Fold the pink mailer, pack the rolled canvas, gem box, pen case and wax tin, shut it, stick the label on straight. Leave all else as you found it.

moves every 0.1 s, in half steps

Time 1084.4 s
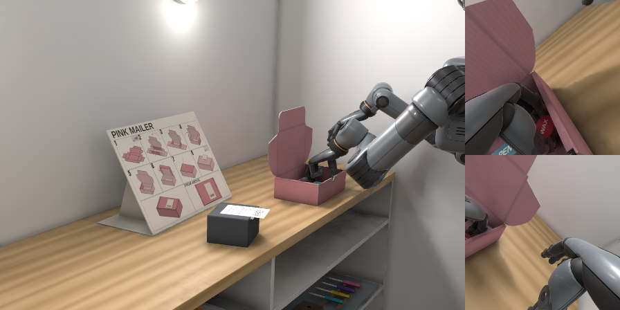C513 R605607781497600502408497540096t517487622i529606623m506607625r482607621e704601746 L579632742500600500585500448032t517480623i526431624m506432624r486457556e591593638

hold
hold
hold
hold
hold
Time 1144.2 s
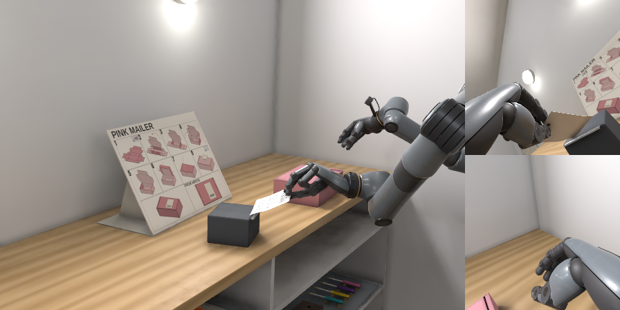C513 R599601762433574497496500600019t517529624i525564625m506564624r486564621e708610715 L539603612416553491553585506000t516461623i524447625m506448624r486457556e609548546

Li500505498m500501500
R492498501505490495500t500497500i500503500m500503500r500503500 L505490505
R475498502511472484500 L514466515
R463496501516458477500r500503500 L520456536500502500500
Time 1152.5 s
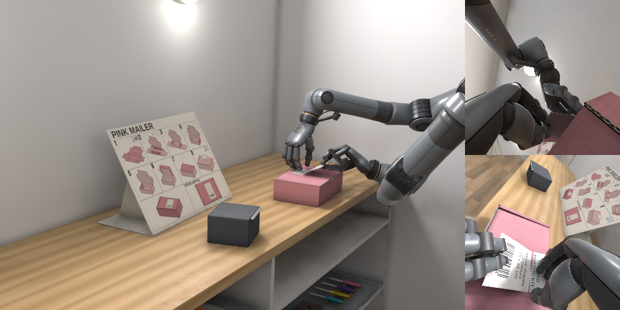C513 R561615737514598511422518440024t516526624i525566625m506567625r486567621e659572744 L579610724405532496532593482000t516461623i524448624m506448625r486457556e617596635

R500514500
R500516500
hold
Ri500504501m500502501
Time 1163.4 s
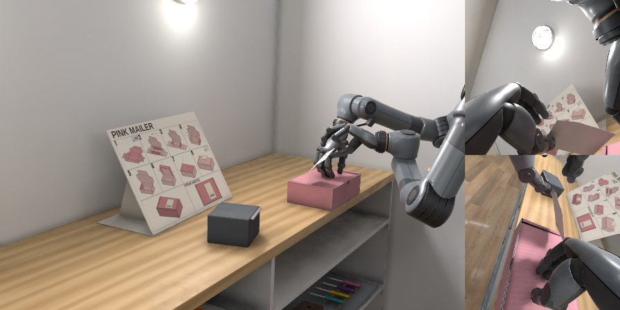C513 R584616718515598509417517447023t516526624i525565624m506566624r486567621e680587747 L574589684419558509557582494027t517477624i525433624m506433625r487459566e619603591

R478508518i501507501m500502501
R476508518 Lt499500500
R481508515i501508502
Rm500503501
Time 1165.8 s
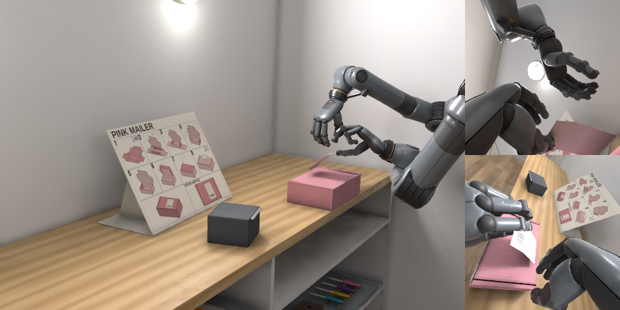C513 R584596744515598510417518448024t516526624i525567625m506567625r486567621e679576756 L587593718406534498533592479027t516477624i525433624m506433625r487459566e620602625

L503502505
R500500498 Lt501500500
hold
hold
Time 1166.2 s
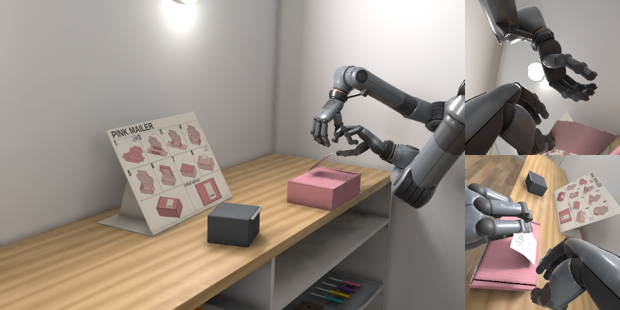C513 R584596744515598510417518448024t516526624i525567625m506567625r486567621e679576756 L587594718406533498533592479027t517477624i525433624m506433625r487459566e620602626

hold
hold
R487506492 L496506501t500501500
R477512482 L494512501498498500500
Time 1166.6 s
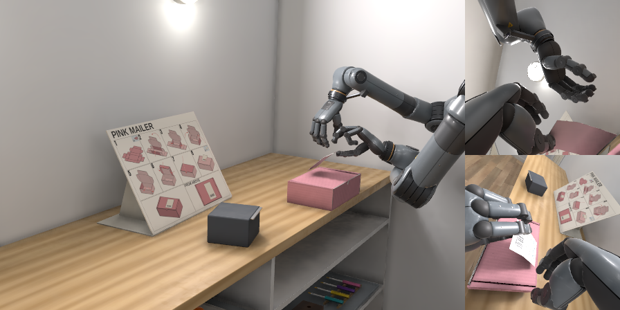C513 R583597743515598510417518448024t516526624i525567625m506567625r486567621e678576755 L587594718406533498533592478028t517477624i525433624m506433625r487459566e620602626

R472514477 L496512501
R469514478 L498510500
R471514479 L500510498
R472512477500498500500 L502514498t500499500
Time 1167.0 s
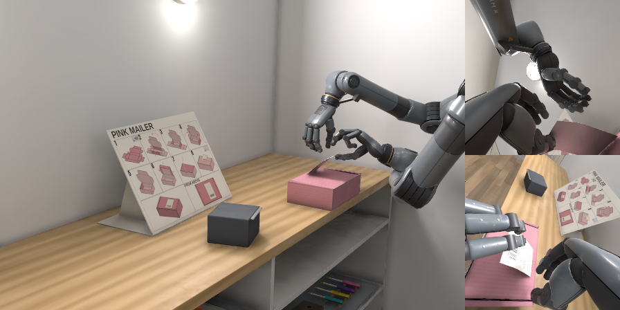C513 R576600738515598510417518447024t516526624i525567625m506567625r486567621e673576753 L586597718406533497533592478028t517477624i525433624m506433625r487459566e621602626

R471512479 L507516497
R473514481 L509516494
R484508487 L512516492t499500500
L512518492t499500500
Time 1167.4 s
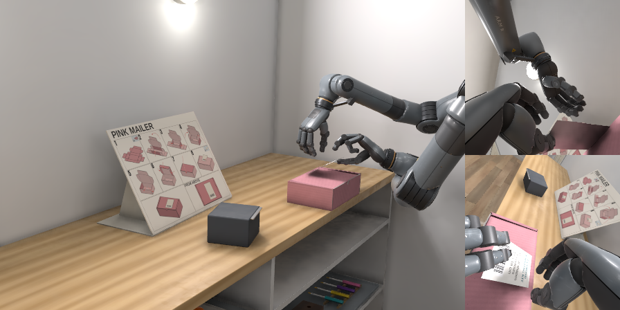C513 R572602734516598510417519447024t516526624i525567625m506567625r486567621e668575750 L588600717406534497533592478027t517477624i525433624m506433625r487459566e622603625

L509518496
L507520497
L507520497498500498500
R502502498 L505520497
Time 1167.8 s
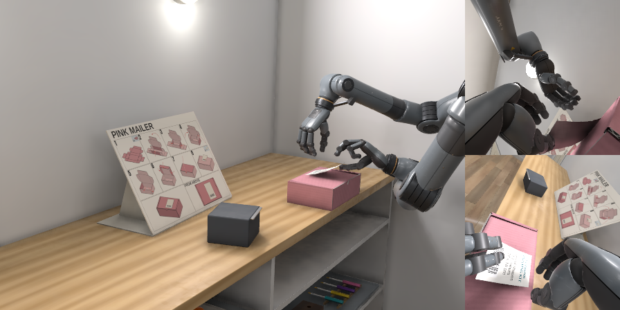C513 R572602734515598510417518447024t516526624i525567625m506567625r486567621e668575750 L590605716406534497534591478027t516477624i525433624m506433625r487459566e624604624

R510510490 L505520497499500496500
R518520479 L502518498497500495500
R521524475 L502516498497500493500
R521524475 L502514498497500493500t501500500
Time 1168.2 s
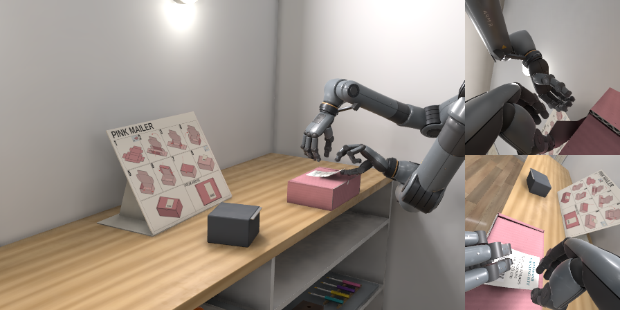C513 R575606730515598510417518447024t516526624i525567625m506567625r486567621e671578749 L590609715408538496538589476027t516477624i525433624m506433625r487459566e625604624

R518524479 L500508500
R515524482 L500504500
R512524488
R510522490
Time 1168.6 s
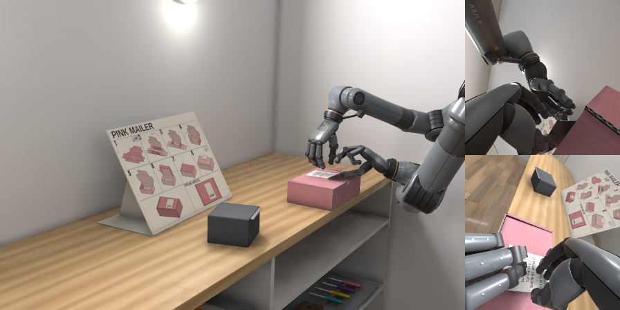C513 R578611727515598510417518447024t516526624i525567625m506567625r486567621e675582749 L590610715408539496538589475027t517477624i525433624m506433625r487459566e626604623

R510522492
R509522496
R505514497
hold
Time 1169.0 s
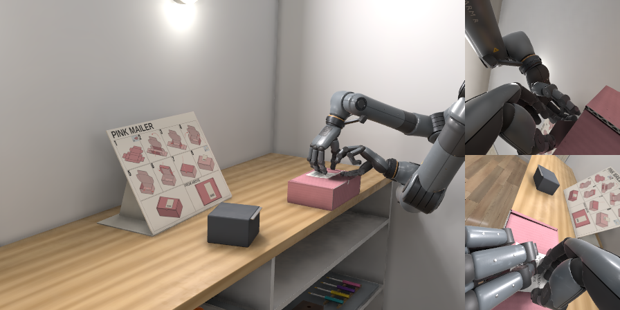C513 R580615726515598510417518447024t516526624i525567625m506567625r486567621e677584748 L590610715408539496538589475027t517477624i525433624m506433625r487459566e626604623

R500500500
hold
hold
hold
R500502500
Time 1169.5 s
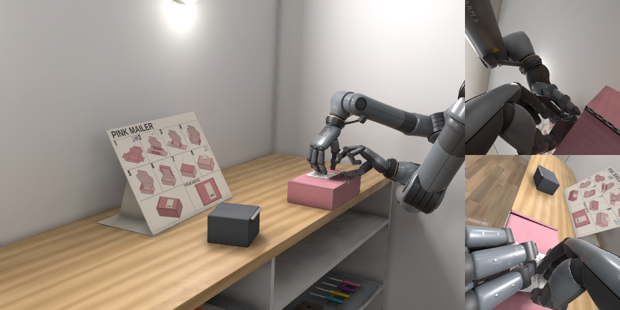C513 R580615726515598510417518447024t516526624i525567625m506567625r486567621e677584748 L590610715408539496538589475027t517477624i525433624m506433625r487459566e626604624

R500508500
R500514498
R502516500 Lt499499500
Ri500503500
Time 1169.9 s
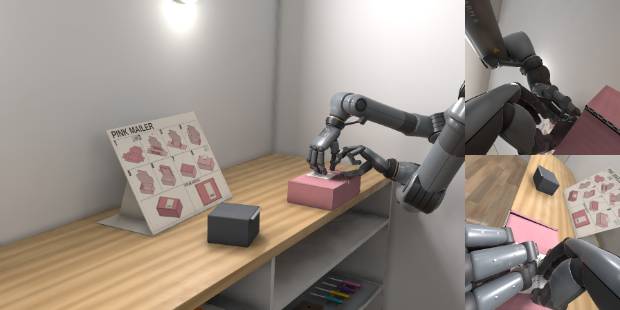C513 R579616725514598510417517447023t516526624i525564624m506566625r486567621e677584748 L590610715408538496538589475028t518477624i525433624m506433625r487459566e626604624

R504514503m500501500
Ri500504501 Lt498499500
R504514503i500505501
Rm500502501
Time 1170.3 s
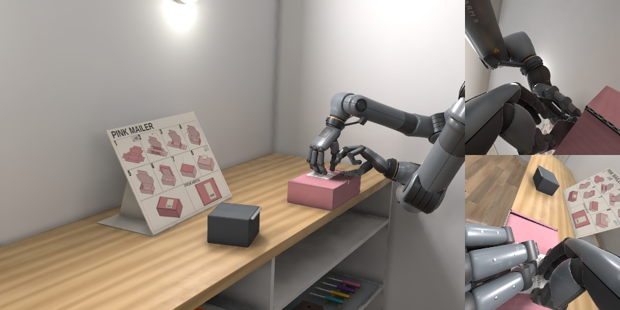C513 R580616725514599510417517447023t516526624i525564624m506566624r486567621e677585748 L590610715408538496538589476027t517476624i525433624m506433625r487459566e626604624

R504516503i501506502 Lt498500500
R501516504m500502501
R497516506i501507502
R492516509m500503501
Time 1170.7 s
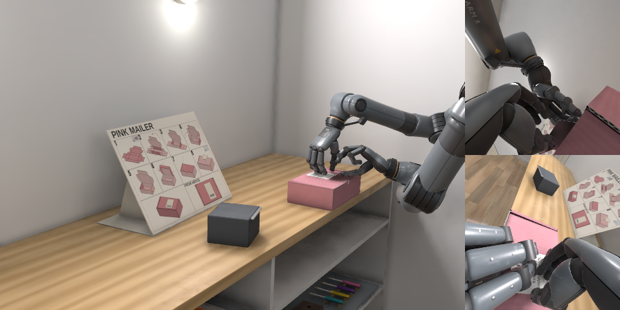C513 R579616725514599510417517447022t516526624i525564624m506566624r486567621e677584748 L591610715408538496538589476027t516477624i525433624m506433625r487459566e626604624

R487516514i501508502 Lt500499499
R483516515i501509502 Lt501498499
R483516515i501510503 Lt501498500
R483516515m500504502
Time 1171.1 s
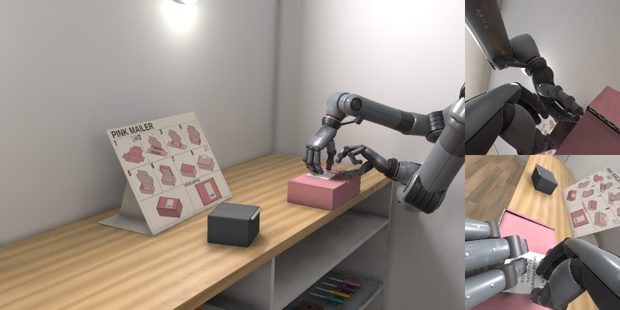C513 R576616727514599510417517446022t516526624i525564624m506566624r486567621e675583747 L591610715408538496538589476026t516475624i525433624m506433625r487459566e626604624

R485516516i501511503
R488518512i501512502m500504502
R492518511i501513502 L495502503
R497516508
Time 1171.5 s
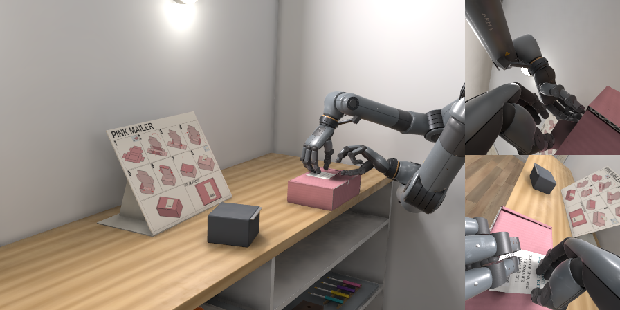C513 R575615728514599510417517446023t516526624i525565624m506567624r486567621e673582747 L591610715408538496538589476025t516474624i525433624m506433625r487459566e626604624

Ri501513502
Ri501513502
hold
Ri501513502
Ri501514502
Rm500504501
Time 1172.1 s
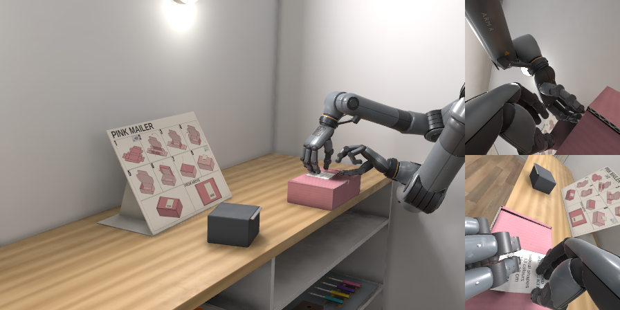C513 R575615728514599510417517447024t516526624i525566625m506567625r486567621e673582747 L591610715408538496538589476025t516474624i525433624m506433625r487459566e626604624

L496502501497500495500
L496504501492500488500
L496504501490500486500
R497516506i501514501 L498504502491500484500
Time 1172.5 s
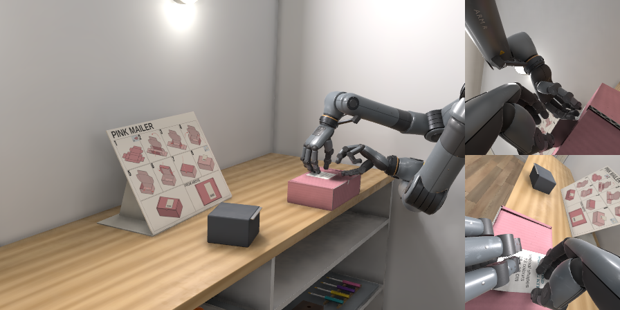C513 R575615729514599510417517447024t516526624i525566625m506568625r486567621e673582747 L591610715410544494544585472025t516474624i525433624m506433625r487459566e626605623

L500504500491500484500
Rm500502501 L500504500491500484500
Ri501513502 L500504500489500484500
Ri501512502 L502504498489500484500e502502500
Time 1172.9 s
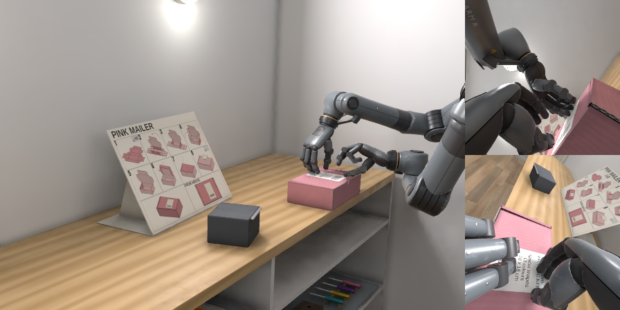C513 R575615729514599510417517447026t516526624i525568624m506568625r486567621e673582747 L592611715416554490554577465025t516474624i525433624m506433625r487459566e628606622

L502502498490500486500
L502502498492500486500
Ri501511502m500501501 L503502496494500489500
R498516502 L503502496494500491500
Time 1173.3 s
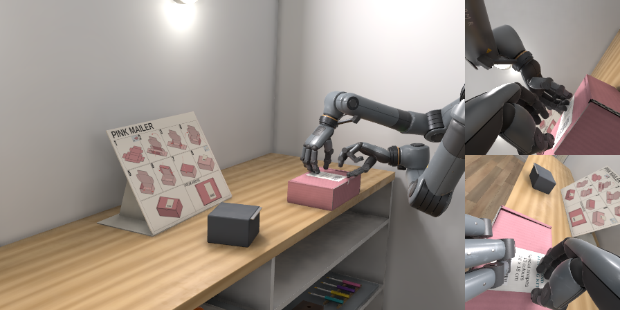C513 R575615729514599510417517447026t516526624i525568624m506568625r486567621e673582747 L593611714422561487561569461025t516474624i525433624m506433625r487459566e629606622

L502502498495498493500
Ri501511502 L500502500
Rm500501501
hold
Ri501511502
hold
Ri501511502
